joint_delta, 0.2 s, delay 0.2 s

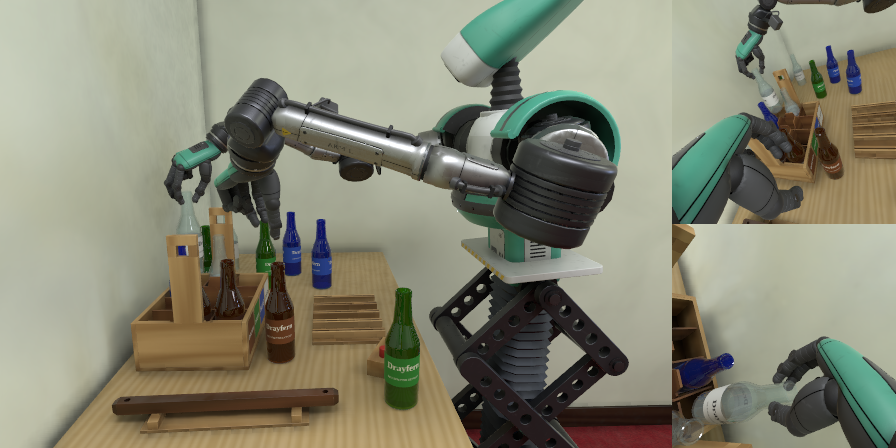R joints 83 15 -50 57 47 -67 -11, 727 -102 1082, 26 -19 -95, 80 59 10, 20, tips 15 29 124, 24 63 126, 5 64 126, -10 42 56, -22 41 51. L joints 80 66 -60 87 123 -76 -36, 503 252 1093, -13 -29 -95, -50 84 -18, 42, tips 15 -18 124, 23 -75 125, 7 -75 125, -10 -40 66, -22 -39 60. Torso joints 276. Base. Camera 418 922 1238, -3 -98 -21, -100 4 -1

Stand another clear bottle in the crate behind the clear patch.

R462509495517486527509485t501524492i498488496m500487495r500500501l500500500 L500501500501500500500501t500501500i500500500m500500500r500500500l501500499 B500500500
